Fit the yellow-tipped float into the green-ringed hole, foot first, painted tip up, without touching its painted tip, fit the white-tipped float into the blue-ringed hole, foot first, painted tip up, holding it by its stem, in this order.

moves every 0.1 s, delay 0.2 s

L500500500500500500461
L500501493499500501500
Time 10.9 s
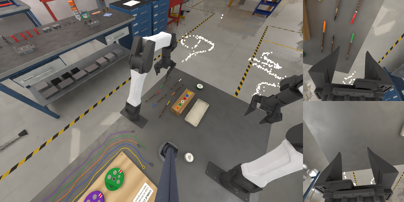C557 R640633306498600497418500557075 L518635390499600497418501557075

L501503482497499502500
L501507466494498503500
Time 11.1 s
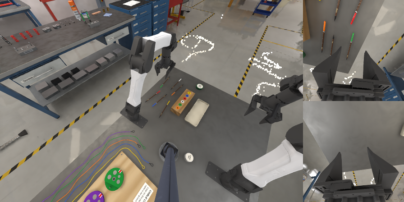C557 R640633306498600497418500557075 L518636388498600496418501557036

L502509452492497504500
L503511442491497504500
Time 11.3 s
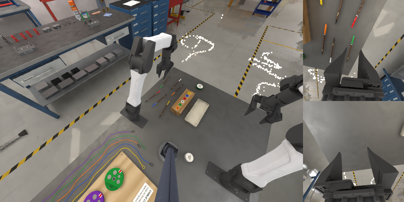C557 R640633306498600497418500557075 L518637382496600492417501556036

L504513439490497504500
L503514440490496505500
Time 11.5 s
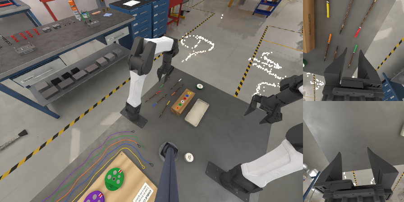C557 R640633306498600497418500557075 L519640370493599486416502554036

L503514441490496505500
L502511440490496505500
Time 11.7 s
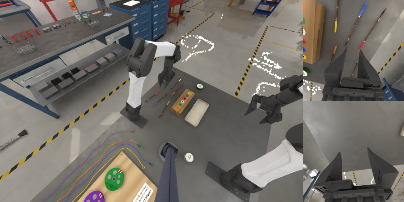C557 R640633306498600497418500557075 L519642362491598480415503552036

L500507439490497505500
L499507443491497505500
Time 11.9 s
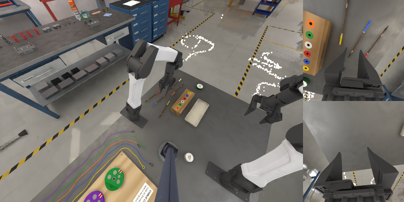C557 R640633306498600497418500557075 L520645348488595472413503550036

L500508452492497504500
L500511467495498503500
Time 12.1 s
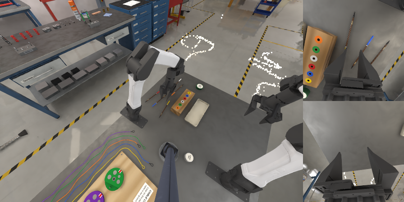C557 R640633306498600497418500557075 L520645340486593467413503549036

L500513482
L500511492499499500500
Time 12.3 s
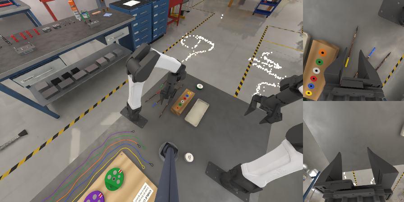C557 R640633306498600497418500557075 L520648333484592463412503547036

hold
hold
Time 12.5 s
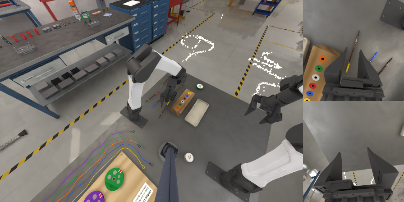C557 R640633306498600497418500557075 L520650331484592463411504546036

hold
hold
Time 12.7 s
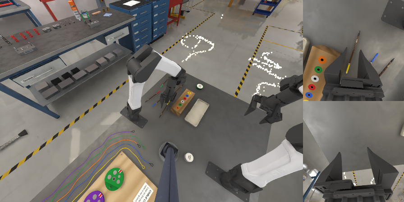C557 R640633306498600497418500557075 L520650331484592463412504547036

L498508499500499502491
L496514499501498503500
L495517500501497504500
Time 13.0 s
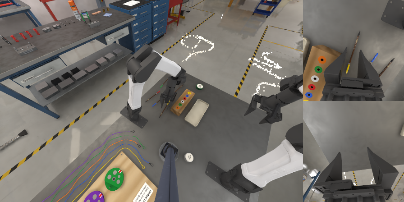C557 R640633306498600497418500557075 L520651331484592463411503546027

L497516499501497503500
L499514499
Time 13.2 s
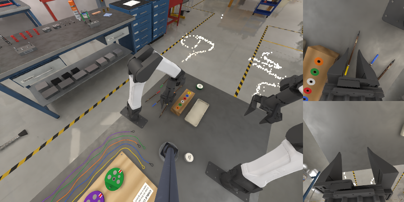C557 R640633306498600497418500557075 L519654331483591464411501545027

L499512499
L499511499
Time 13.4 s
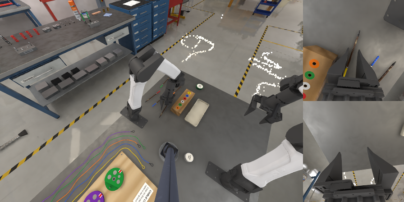C557 R640633306498600497418500557075 L519656331482591464410500543027

L499510500
L499507500
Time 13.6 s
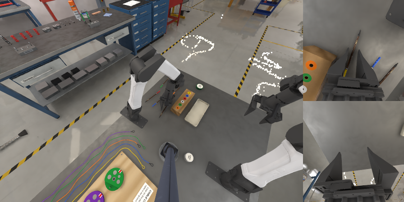C557 R640633306498600497418500557075 L519658331482591464410500544027

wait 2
L499507499500500501473
hold
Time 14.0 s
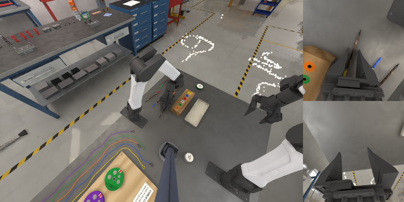C557 R640633306498600497418500557075 L519658331482591464410500543027

hold
hold
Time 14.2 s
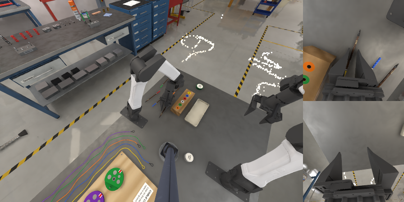C557 R640633306498600497418500557075 L518658331481591464410498544005

hold
hold
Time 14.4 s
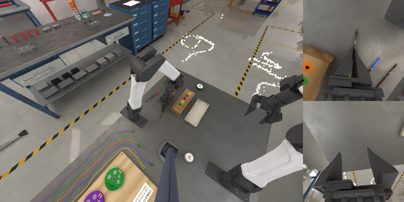C557 R640633306498600497418500557075 L518658331481591464410498544005

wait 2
L504497501500501497500
L506488502501504494500
L508482503503508490500
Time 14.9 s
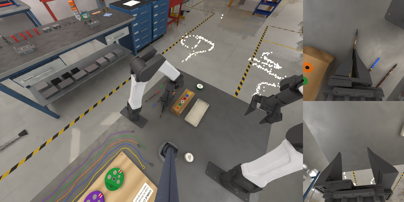C557 R640633306498600497418500557075 L518658331481591464410499544005

L510481504504512485500
L509484504505514483500
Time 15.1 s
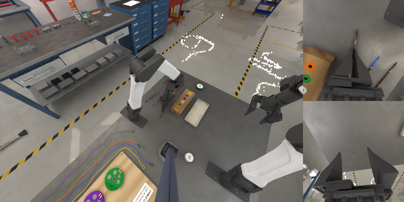C557 R640633306498600497418500557075 L519655331484592466412502548005

L509487505505515484500
L509489505505515484500
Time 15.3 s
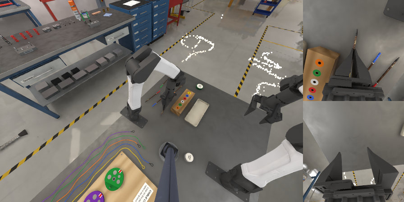C557 R640633306498600497418500557075 L520652332491595470418510556005

L509490504505516485500
L510489504506515484500
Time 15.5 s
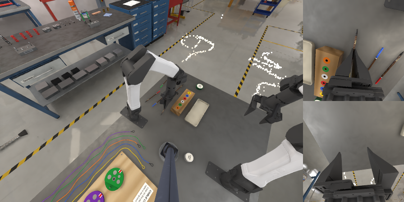C557 R640633306498600497418500557075 L522650333498596473425516564005

L510488503505515485500
L510487503505515484500
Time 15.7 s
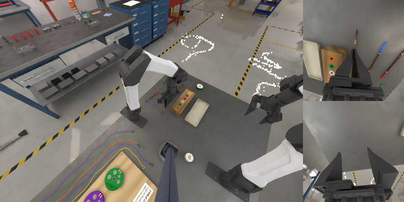C557 R640633306498600497418500557075 L524648334505597477433520572005

L511488502505516485500
L513487502506516484500
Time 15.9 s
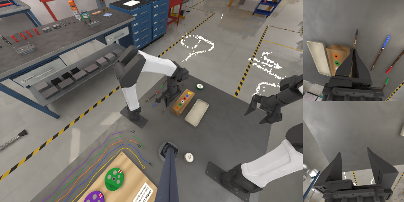C557 R640633306498600497418500557075 L526646335512597479443524578005

L513486501506516484500
L513485502505515484500
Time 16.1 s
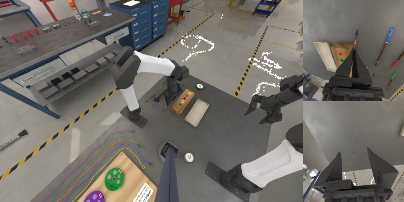C557 R640633306498600497418500557075 L528644335520596482454526585005

L513485502505515485500
L513485502506515485500
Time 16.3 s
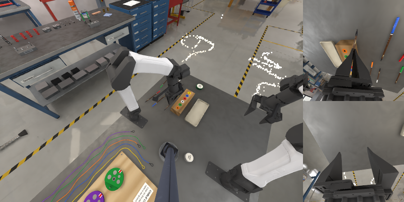C557 R640633306498600497418500557075 L531641336528594483465527590005

L513484502506515484500
L513484502506515483500
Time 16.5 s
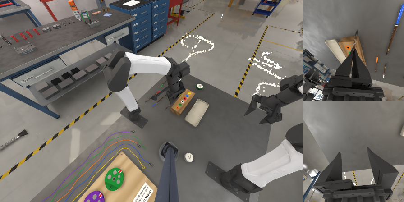C557 R640633306498600497418500557075 L533639336535592483476526593005

L512485500506516484500
L512485499506516485500
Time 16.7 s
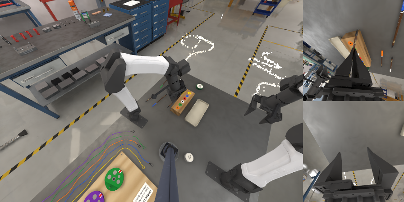C557 R640633306498600497418500557075 L535636337543589483487524596005

L511485500506516485500
L510486500505516485500
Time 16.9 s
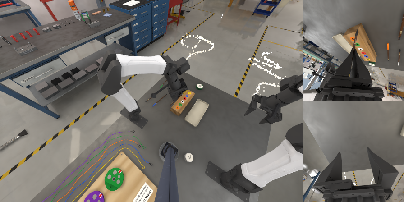C557 R640633306498600497418500557075 L537633337550585482500521598005

L510486500505516485500
L511486501505515484500
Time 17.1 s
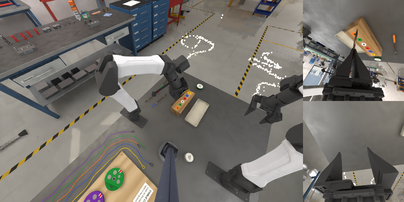C557 R640633306498600497418500557075 L539630337556581479512517598005

L511487501506515484500
L512491500506515485500
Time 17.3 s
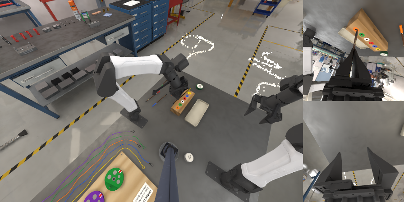C557 R640633306498600497418500557075 L541628337561575476523512597005

L513496499506514486500
L512504497505510490500
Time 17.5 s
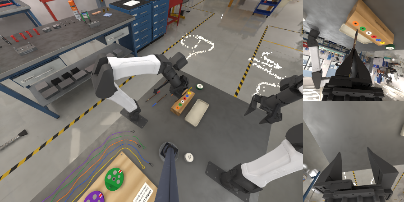C557 R640633306498600497418500557075 L544626337566570473533505594005

L509509496503505494500
L505507498501502497500
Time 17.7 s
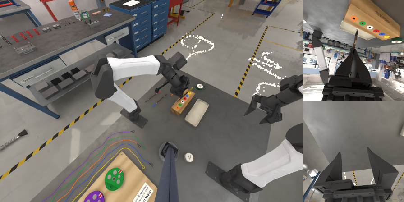C557 R640633306498600497418500557075 L546626337569566470540500592005

hold
hold
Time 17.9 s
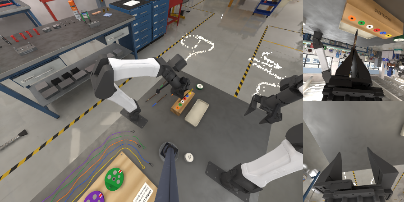C557 R640633306498600497418500557075 L547628337570565470541498591005

hold
hold
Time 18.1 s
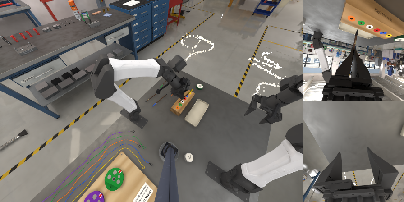C557 R640633306498600497418500557075 L547628337570565470541498591005

L503508502501501497500
L507515505502501496500
L508518503502501496500
L508514499
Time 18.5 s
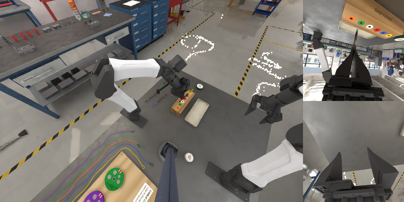C557 R640633306498600497418500557075 L548629337571564471541496591005

L505509498
hold
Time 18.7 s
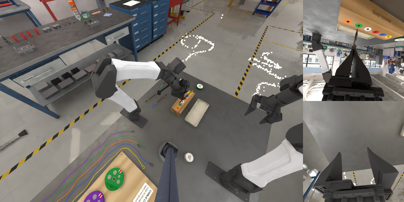C557 R640633306498600497418500557075 L550632338572563471542494591005

hold
hold
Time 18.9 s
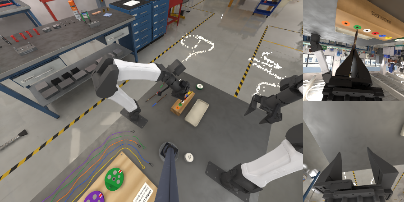C557 R640633306498600497418500557075 L551634337573562471542493591005

hold
L502505498498500501500
L504507498497500501500
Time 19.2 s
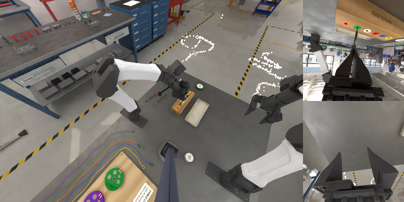C557 R640633306498600497418500557075 L551634337573562471542493591005

L503508499
L501507500499499499500
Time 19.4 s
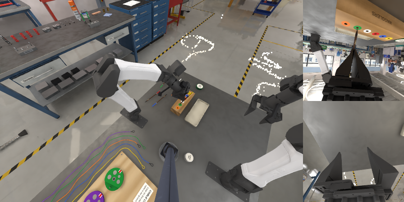C557 R640633306498600497418500557075 L551635337572562470541495591005

L499505500499500498500
L499504500499500497500
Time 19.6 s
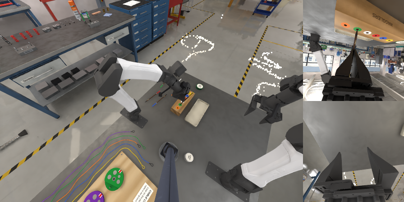C557 R640633306498600497418500557075 L552636338573562470541495591005

L499502501
hold
